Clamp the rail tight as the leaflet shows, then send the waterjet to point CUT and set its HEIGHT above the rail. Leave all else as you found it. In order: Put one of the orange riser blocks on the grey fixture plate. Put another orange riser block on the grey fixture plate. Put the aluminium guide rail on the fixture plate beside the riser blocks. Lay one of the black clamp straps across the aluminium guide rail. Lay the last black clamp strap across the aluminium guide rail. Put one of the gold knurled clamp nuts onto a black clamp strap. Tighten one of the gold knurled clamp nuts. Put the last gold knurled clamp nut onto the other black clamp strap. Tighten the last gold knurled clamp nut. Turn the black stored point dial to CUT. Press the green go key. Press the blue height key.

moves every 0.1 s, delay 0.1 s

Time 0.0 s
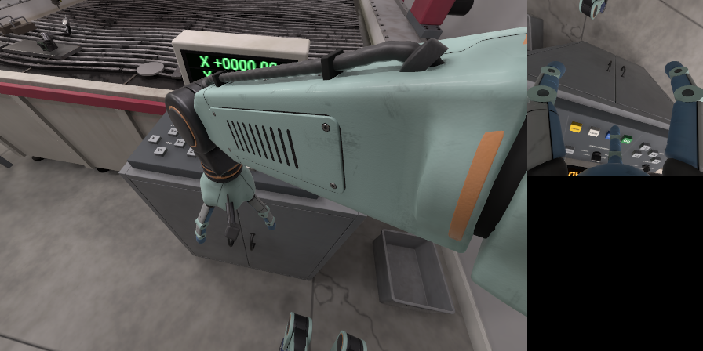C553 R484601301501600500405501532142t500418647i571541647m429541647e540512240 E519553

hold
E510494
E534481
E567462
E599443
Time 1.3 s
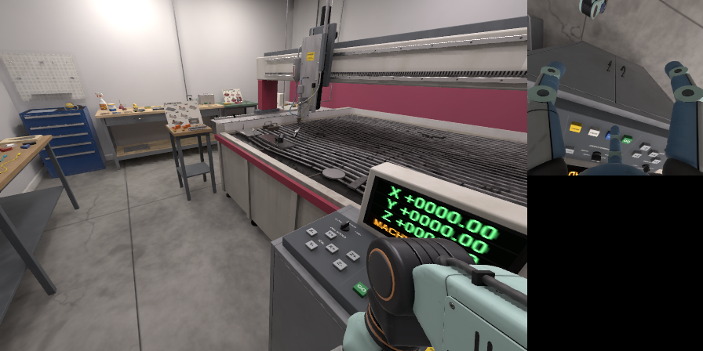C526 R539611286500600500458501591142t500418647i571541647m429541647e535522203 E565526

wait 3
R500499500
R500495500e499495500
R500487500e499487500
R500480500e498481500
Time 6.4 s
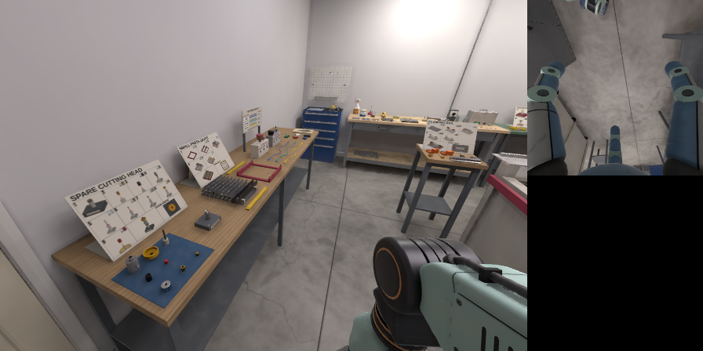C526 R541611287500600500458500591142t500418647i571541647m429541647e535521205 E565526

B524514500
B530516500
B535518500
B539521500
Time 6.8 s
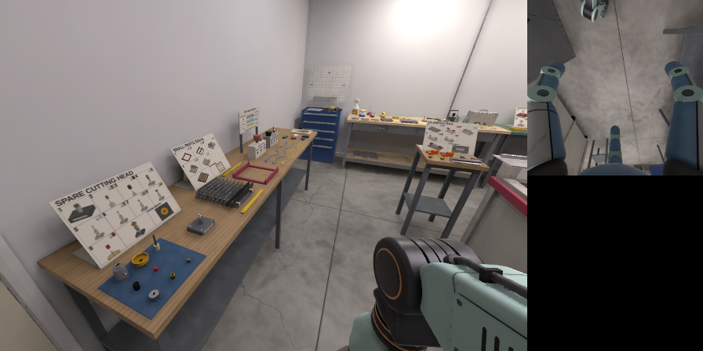C526 R541611287500600500458500591142t500418647i571541647m429541647e535521205 E565526

B543523500
B546525500
B550527500
B554529500
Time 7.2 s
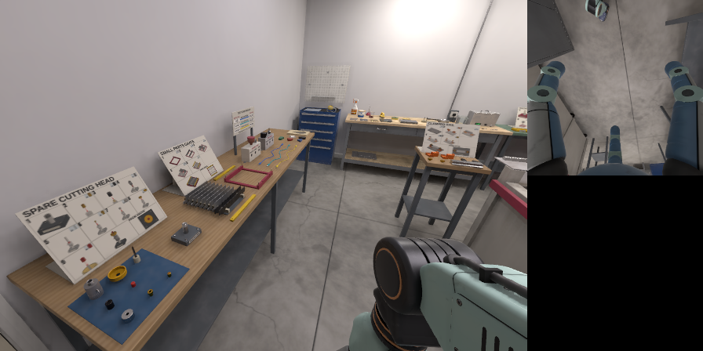C526 R541611287500600500458500591142t500418647i571541647m429541647e537521207 E565526

B557530500
B559531500
B560532500
B563533500
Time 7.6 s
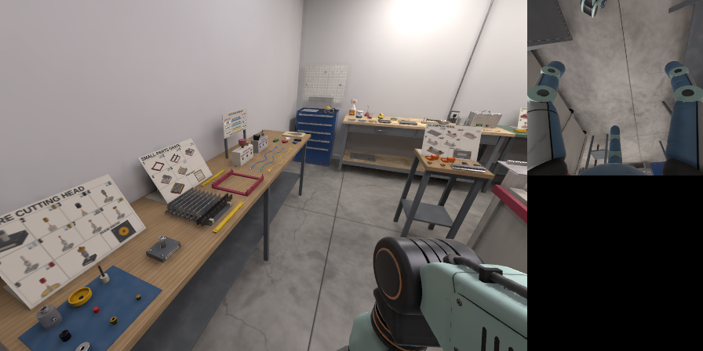C526 R541611287500600500458500591142t500418647i571541647m429541647e537521207 E565526

B563534500
B564535500
B565535500
B565534500
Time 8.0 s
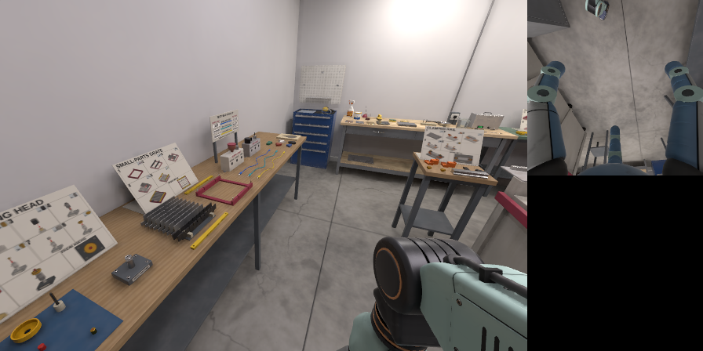C526 R541611287500600500458500591142t500418647i571541647m429541647e537521208 E565526

B564534500
B563533500
B562533500
B560532500
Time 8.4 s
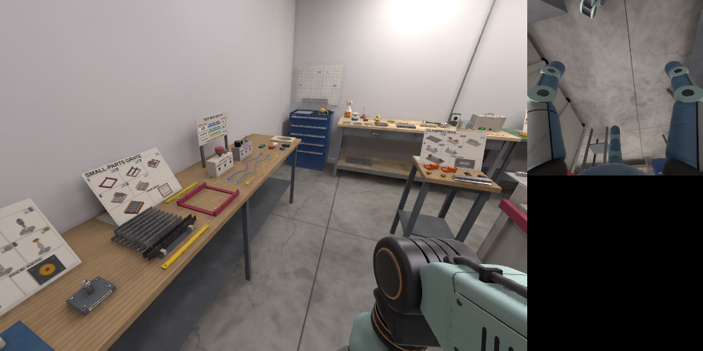C526 R541611287500600500458500591142t500418647i571541647m429541647e537521207 E565526

B556530500
B554529500
B551527500
B548525500
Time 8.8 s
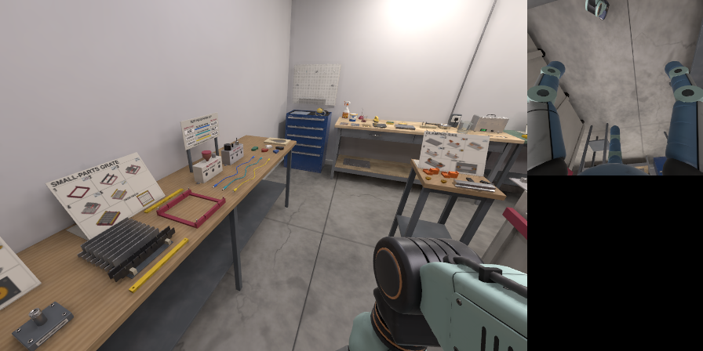C526 R541611287500600500458500591142t500418647i571541647m429541647e535521204 E565526

B543523500
B539521500
B535519500
B531516500
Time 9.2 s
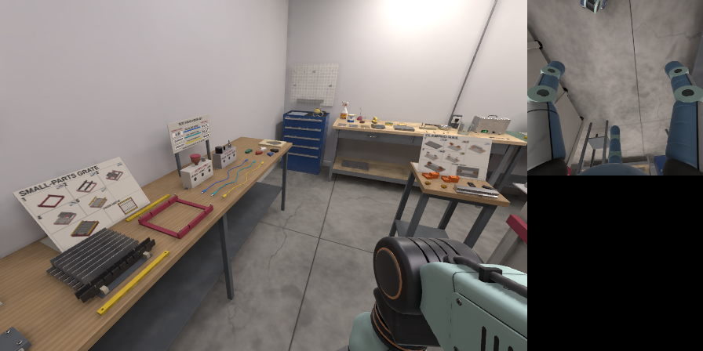C526 R541611287500600499458501591142t500418647i571541647m429541647e534521204 E565526

B526514500
B520511500
B515508500
B509505500
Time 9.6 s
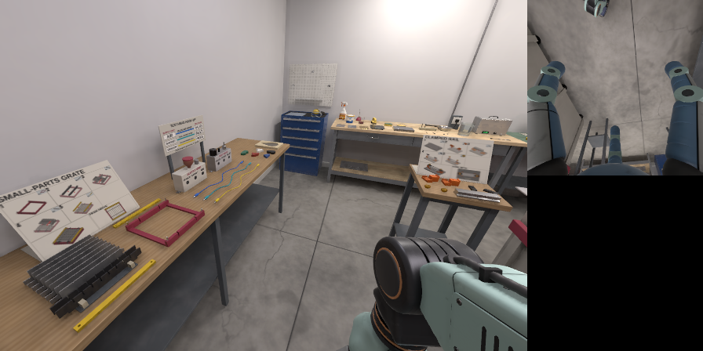C526 R541611287500600499458501591142t500418647i571541647m429541647e534521204 E565526

B504503500
B503502500
B506503500
B512506500
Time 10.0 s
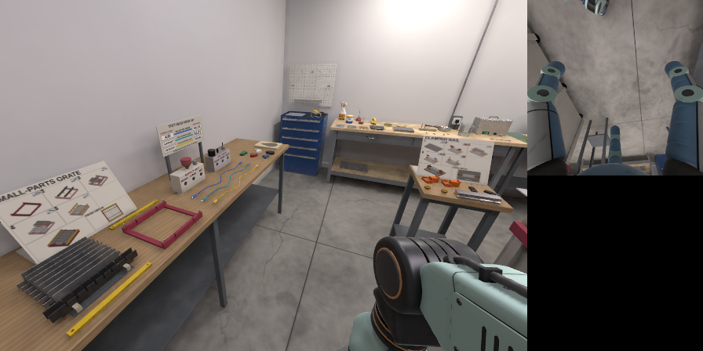C526 R541611287500600500458501591142t500418647i571541647m429541647e535521204 E565526

B518509500
B523512500
B528515500
B532518500
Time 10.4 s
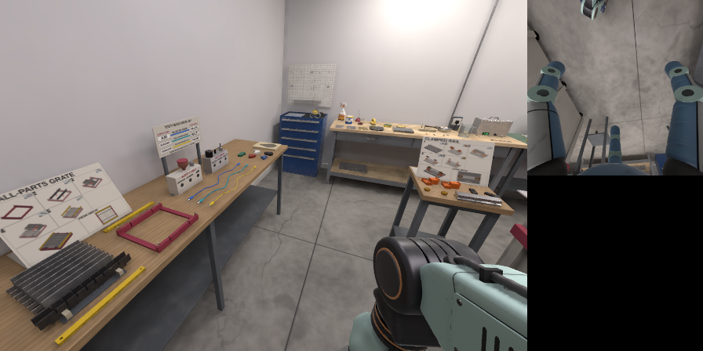C526 R541611287500600500458500591142t500418647i571541647m429541647e535521204 E565526

B537520500
B541522500
B545524500
B548526500
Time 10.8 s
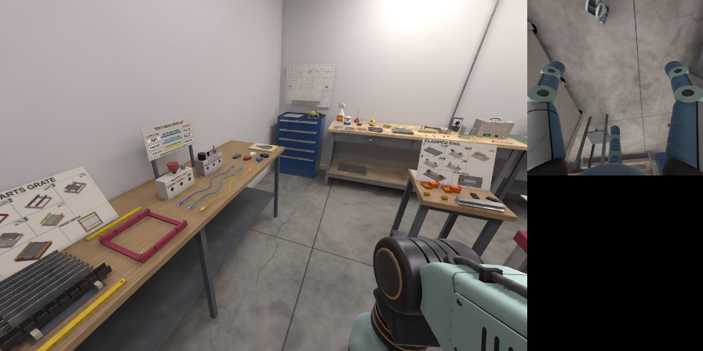C526 R541611287500600500458500591142t500418647i571541647m429541647e535521205 E565526

B552527500
B555529501
B557531501
B560532500
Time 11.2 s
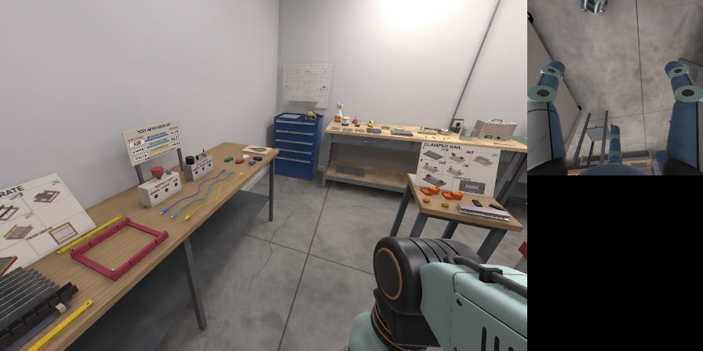C526 R541611287500600500458500591142t500418647i571541647m429541647e535521204 E565526

B561533499
B563534500
B564534500
B565534500
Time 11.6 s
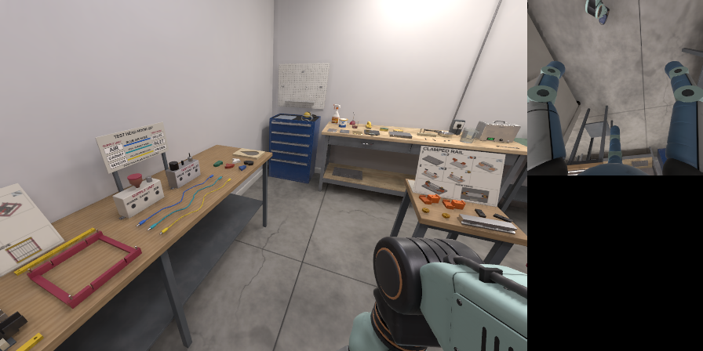C526 R541611287500600500458500591142t500418647i571541647m429541647e535521204 E565526

B564534500
B564535500
B563534500
B562533500
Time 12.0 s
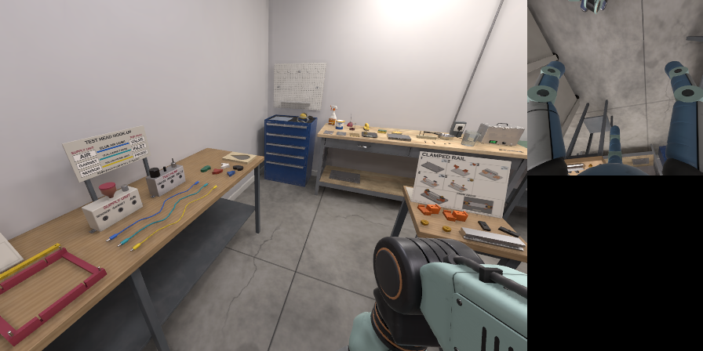C526 R541611287500600500458500591142t500418647i571541647m429541647e535521204 E565526

B560532500
B558531500
B555530500
B553529500
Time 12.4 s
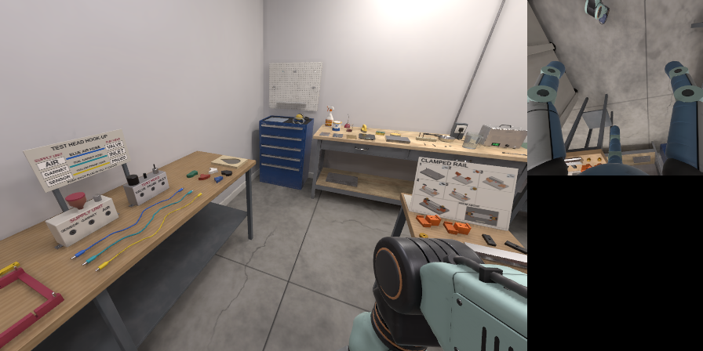C526 R541611287500600500458501591142t500418647i571541647m429541647e536521207 E565526

B549526500
B545524500
B541522500
B538520500
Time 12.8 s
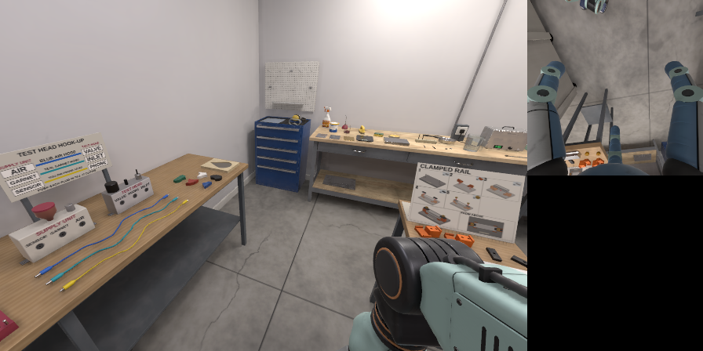C526 R541611287500600499458501591142t500418647i571541647m429541647e536521206 E565526

B533518500
B528515500
B523512500
B518510500
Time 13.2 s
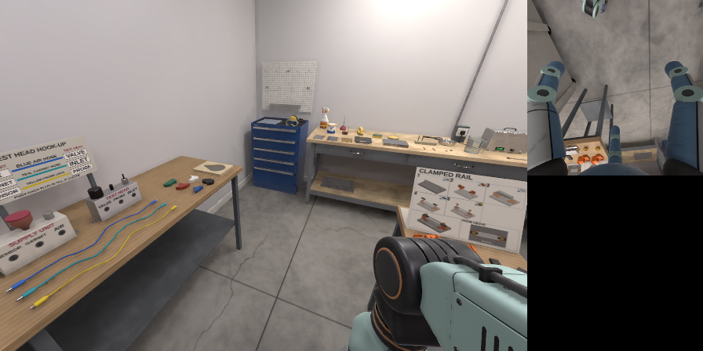C526 R541611287500600499458501591142t500418647i571541647m429541647e535521205 E565526

B513507500
B508504500
hold
hold
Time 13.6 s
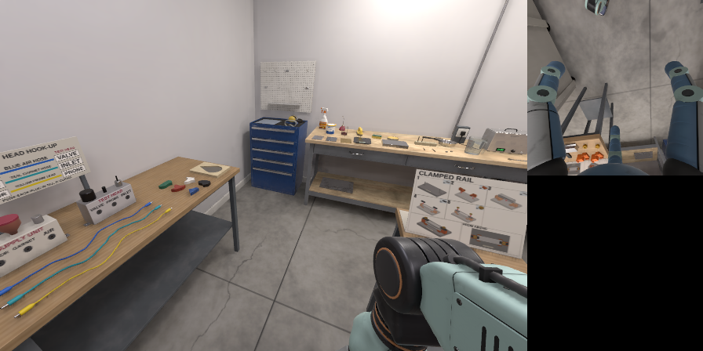C526 R541611287500600499458501591142t500418647i571541647m429541647e534521204 E565526

hold
hold
hold
E500498
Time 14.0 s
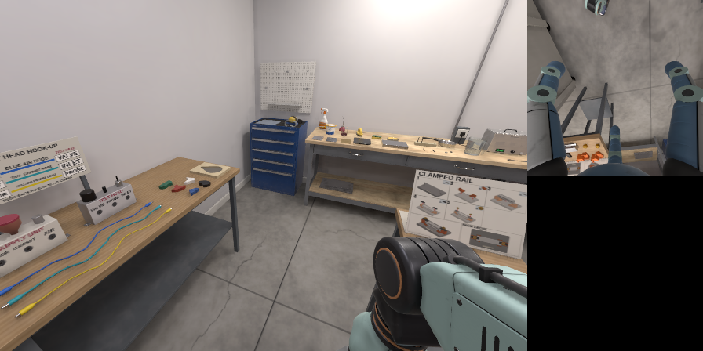C526 R541611287500600500458501591142t500418647i571541647m429541647e535521204 E565526

E500488
E500469
E500446
E500422
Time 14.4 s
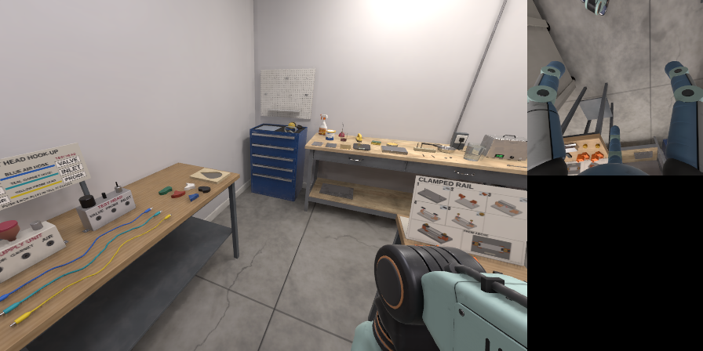C524 R541612287500600500458501591142t500418647i571541647m429541647e535522204 E565523

E499401
E453425
E402457
E359485
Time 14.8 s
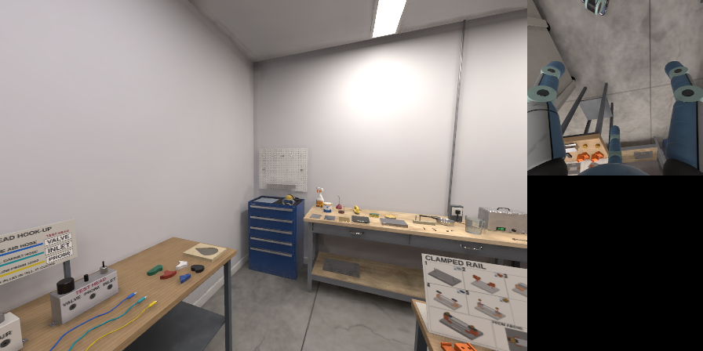C506 R541619287500600500458501591142t500418647i571541647m429541647e535529205 E565505

E336496
E325499
E320500
E320500
